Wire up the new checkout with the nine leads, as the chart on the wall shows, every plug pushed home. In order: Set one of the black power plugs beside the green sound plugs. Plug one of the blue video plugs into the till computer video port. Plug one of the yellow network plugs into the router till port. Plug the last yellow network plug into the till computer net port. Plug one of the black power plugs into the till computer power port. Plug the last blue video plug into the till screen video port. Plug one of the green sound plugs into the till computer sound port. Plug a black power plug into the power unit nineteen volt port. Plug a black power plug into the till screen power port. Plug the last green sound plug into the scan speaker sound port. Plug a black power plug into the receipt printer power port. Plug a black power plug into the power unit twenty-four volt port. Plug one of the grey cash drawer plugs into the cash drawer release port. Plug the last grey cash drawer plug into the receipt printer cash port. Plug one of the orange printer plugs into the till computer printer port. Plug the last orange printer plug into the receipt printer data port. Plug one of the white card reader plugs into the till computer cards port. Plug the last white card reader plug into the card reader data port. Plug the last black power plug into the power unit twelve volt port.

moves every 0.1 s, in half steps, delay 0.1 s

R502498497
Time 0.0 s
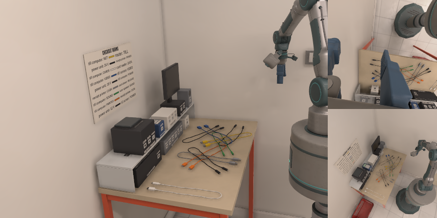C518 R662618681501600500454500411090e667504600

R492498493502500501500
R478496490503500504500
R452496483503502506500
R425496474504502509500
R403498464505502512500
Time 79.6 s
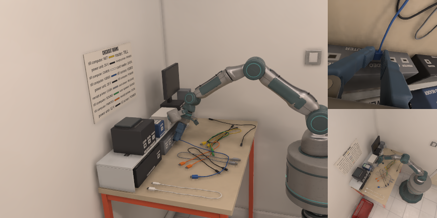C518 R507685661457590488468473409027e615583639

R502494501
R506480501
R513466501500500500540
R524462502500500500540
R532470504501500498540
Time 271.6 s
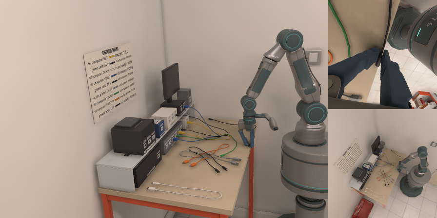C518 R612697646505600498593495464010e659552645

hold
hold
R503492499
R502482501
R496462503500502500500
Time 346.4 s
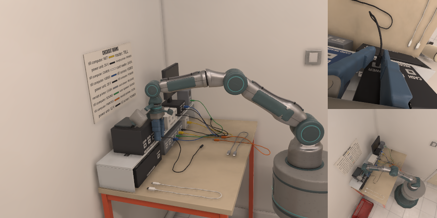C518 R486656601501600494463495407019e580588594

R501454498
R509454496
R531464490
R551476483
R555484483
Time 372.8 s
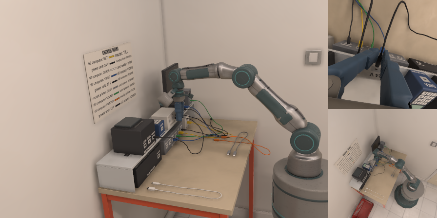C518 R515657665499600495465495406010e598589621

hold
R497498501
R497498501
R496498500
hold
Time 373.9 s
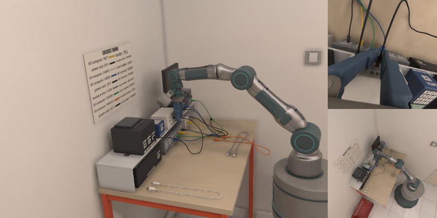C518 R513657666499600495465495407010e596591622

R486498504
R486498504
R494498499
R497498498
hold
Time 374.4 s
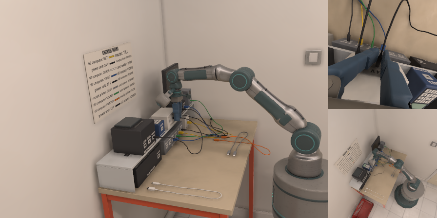C518 R512657666499600495465495407010e595592623

hold
R501498498
R504498497
hold
hold
hold
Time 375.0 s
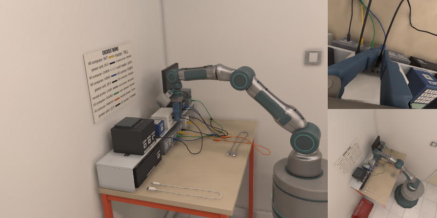C518 R512657666498600495465495407010e596591622

R505498496500498500510
R505498496500498500509
hold
hold
R500486500
R498468499
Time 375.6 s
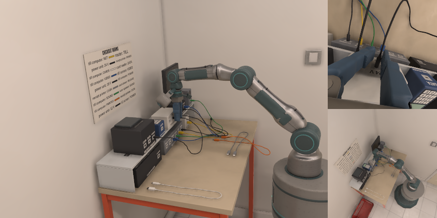C518 R512657666499600495466495406019e596591622

R505454498
R522452498500502504500
R552460501498502508487
R588472503497502514500
R612486505494504519500
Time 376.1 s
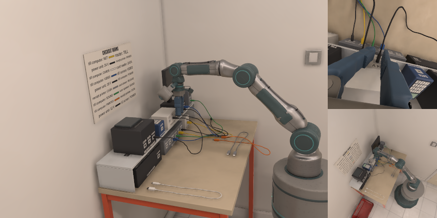C518 R519648666495600494465493407010e607581619

R623492504495504522500
R626496504496504520500
R626496504496506520500
R617508503494506519500
R604526503495506518500
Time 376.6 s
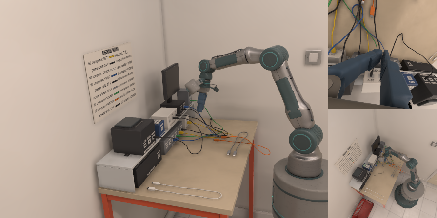C518 R553647667472596490464480409003e637564609

R580556501497504514500
R556586499497504514500
R535608499496504511500
R523616499497504510500
R517600498499504506533
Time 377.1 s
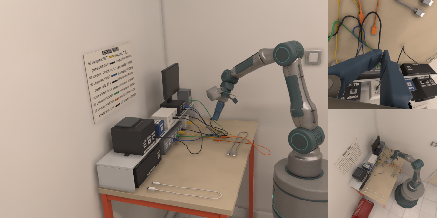C518 R567670667460591487464472411003e642564610

R513574498500504504500
R508544498501502503500
hold
hold
hold
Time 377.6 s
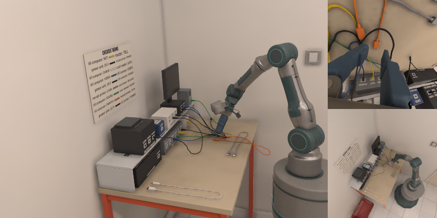C518 R569682667458590488464471412036e640565614

R499498497
hold
R497498496
hold
hold
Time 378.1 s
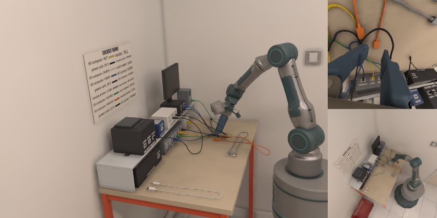C518 R568682667458590488463471412036e640565614

R501498498
hold
R504498497500500500484
R512498495499498497500
R525498489498496492500
R547498481494492485500
R567498473493490480500
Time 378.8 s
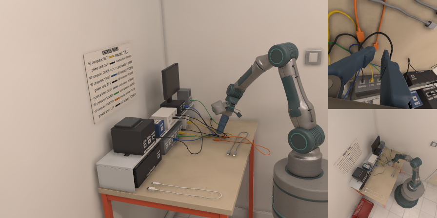C518 R573682665463592485464471411020e641565614

R578498470490488476500
R577500472491488475500
R560504478493490480500
R541508484494494485500
R521522491
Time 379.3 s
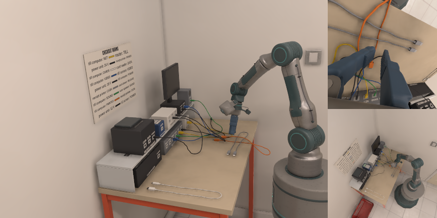C518 R590683659481595476467471410020e644564612

R507536495
R501542498
R498536499
R493522501
R486510501
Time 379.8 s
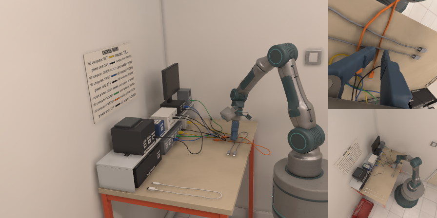C518 R590692659482595475467470410020e640566617

R474502506
R464500512
R457502515
R456502514
R459502512
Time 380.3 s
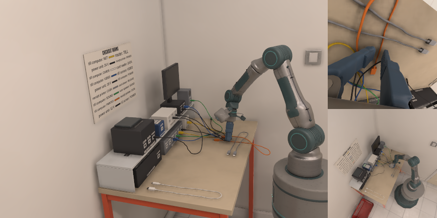C518 R579693663483595475467471410020e634569621

R465500510
R472498510503502506500
R475496509506504515500
R475496509509508525500
R472496510512510532500
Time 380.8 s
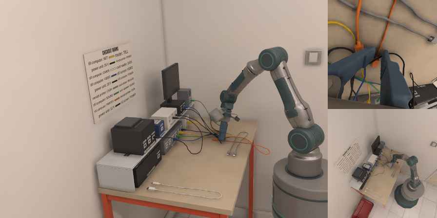C518 R571694666470593480467470410020e633570623

R477496508511510529500
R484500505507506520500
R492504502504504509500
R497506501503502504500
hold
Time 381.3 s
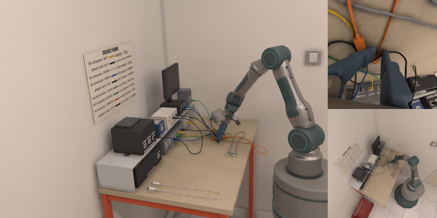C518 R569694667458590486467471410019e635569621

hold
hold
R497500496
R494498499
R487498502
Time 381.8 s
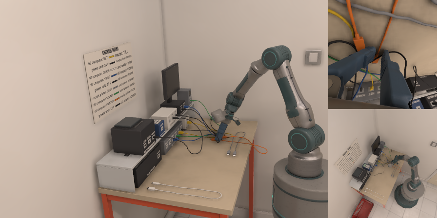C518 R568694667458590487467471410019e635569621

R485500503
R486502501
R491506500
hold
hold
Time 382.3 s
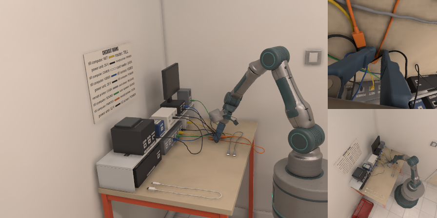C518 R566694669459590487466472410019e633570622

hold
R497504496499498502481
hold
hold
hold
hold
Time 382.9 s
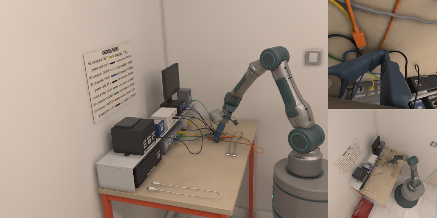C518 R566694669458590486467471410000e633570623

hold
R506494494
R515482490
R530464483
R543450476500500500535
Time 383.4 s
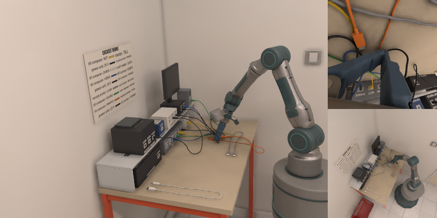C518 R568691667458590486467471410000e636568620

R549444470500496500500
R547448464500486500500
R534460459501472498500
R521472454501458498500
R508484449501444498500
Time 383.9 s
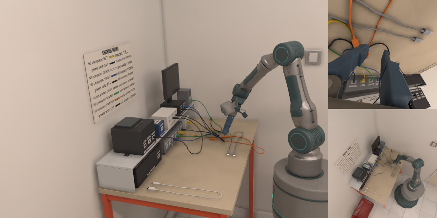C518 R578680658461590480484472405035e645563609

R501490448500436500500
R500494447500434500500
R501494448501434498500
R501494448501434498500
R501494448500434500500
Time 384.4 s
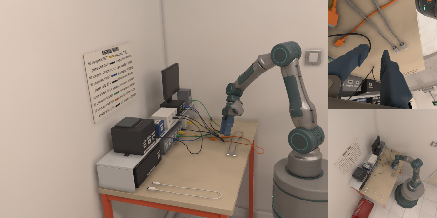C518 R578678643482591462545473415035e641564610

R500494450500436500500
R502494451500436500500
R502494451500434500500
R502496451500436500500
R502504455500442500500
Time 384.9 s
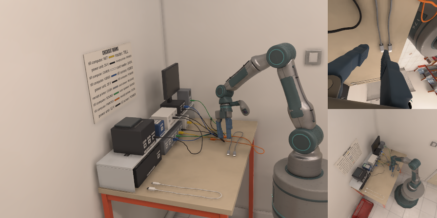C518 R578677632503591458582473449035e635565608

R502514464500452500500
R502520476500468500500
R502518485500482500500
R501510494500492500500
hold
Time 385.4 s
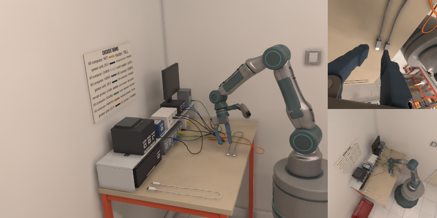C518 R578682626515591460593473473035e631566608

hold
R503498499
R503500499499500502484
R503506499
R504516500500498500500
R506530501
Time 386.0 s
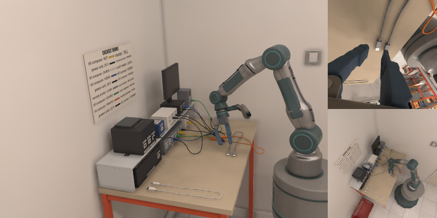C518 R579683627514590460593474474025e630566608

R508542502500496500500
R508540502
R504530500
R504522497
R501518498
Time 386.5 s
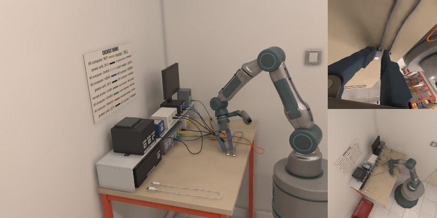C518 R580692627515590460593473476019e625569612

R501512498
R501506498
hold
hold
R503504499500498500491
R503504499500498500491
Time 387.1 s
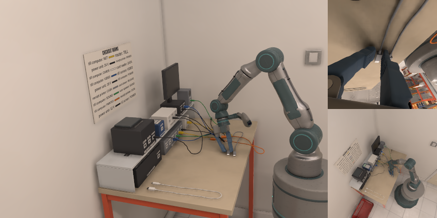C518 R580694627515591460594474476019e625569612

R503504499500500500491
hold
R501504498500500500493
R503504499500500500493
R503504499500500500494
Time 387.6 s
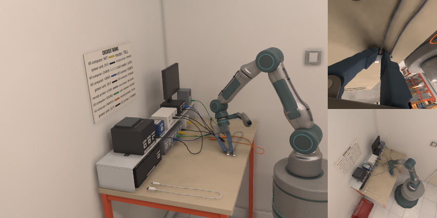C518 R580694627516590460593473476012e624569613

hold
hold
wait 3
R503494499
R501484498
R492458493500506500500
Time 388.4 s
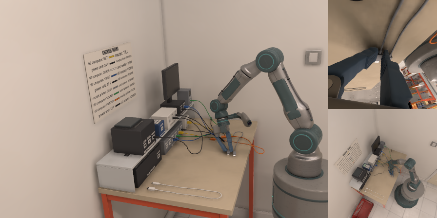C518 R580693627516590460593473476013e625569612

R478438490500514500500
R454424484500526500500
R435420477500536500500
R417420472498546499500
R410420468497552501500
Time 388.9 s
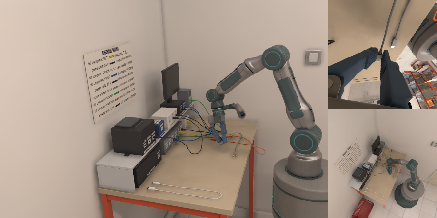C518 R566675623506591459584473453013e630566606

R406418468497552501500
R406418468497552501500
R406418468497554501500
R406422471499554502500
R403432469498554503500
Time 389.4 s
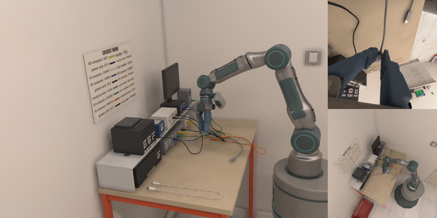C518 R542654615487591460552472419013e631565601

R397448468498556503500
R390468467496558503500
R390490467498558503500
R402522471498556503500
R420548476498552503500
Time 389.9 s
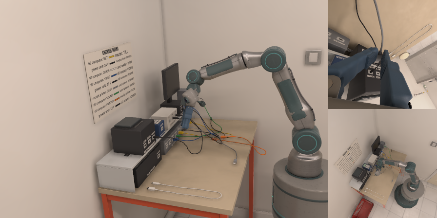C518 R512650607467590472502471404013e623567598

R442580484498548503500
R460602489501542503500
R471612495501538503500
R473608499501532503500
R477592503499524502500
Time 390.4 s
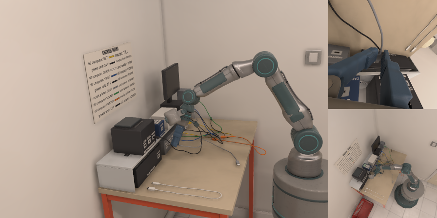C518 R503674604459590483472470409013e612572597

R479572509499516502500
R487546511
R493524508502502501500
R500508504
hold
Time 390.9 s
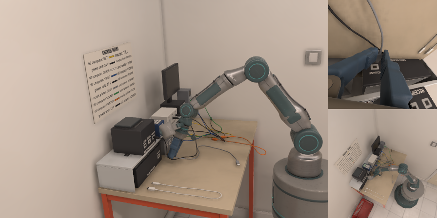C518 R499685606457589486466470411013e605576598

hold
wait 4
R503496502
R505496503
hold
hold
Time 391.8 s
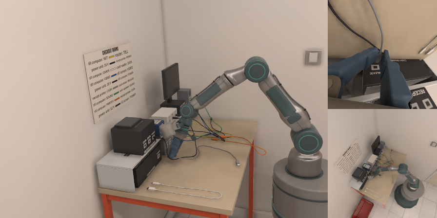C518 R499685606457589486466470411013e605576598

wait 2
R499498502
R494498503
R484498505
R477496508500498500500
R475496509
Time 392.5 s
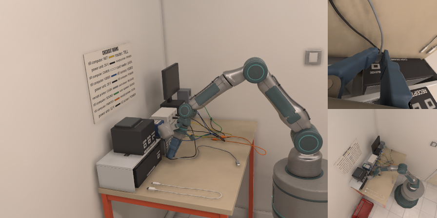C518 R496685607458590486466470411013e603578599

R475498509
R478500506
R486500504
R492500502
R495500502
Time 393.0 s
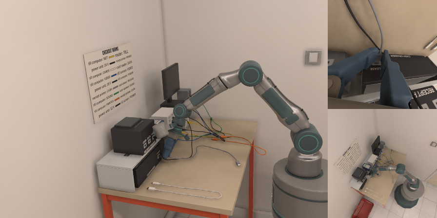C518 R491685609458590486467470411013e599581600

R497500501500498500500
R496500503
R496500503
R496500503
hold
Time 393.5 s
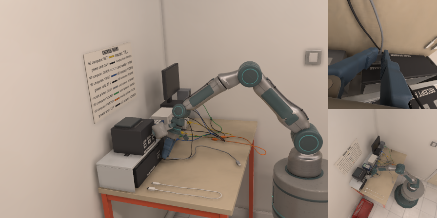C518 R490686609458590485467470410012e598582600

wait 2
R496500503
R494500503
R490498506
R488498505
R484498507
